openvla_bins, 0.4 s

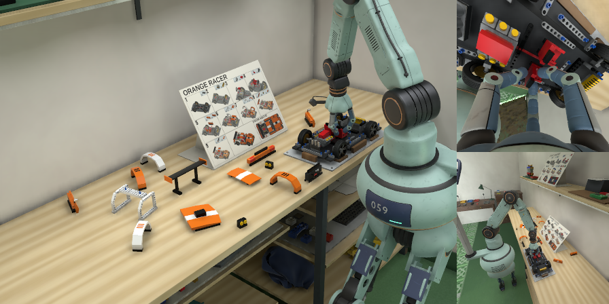R 404 -83 2000, 14 82 55, 66 -49 56, 21, tips 0 -19 147, 16 9 146, -16 10 146. Base. Camera 928, -5 -89 -45

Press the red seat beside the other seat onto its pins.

131 140 136 126 130 127 38 128 128 128 128 128 128 128 128 128 128 128 128
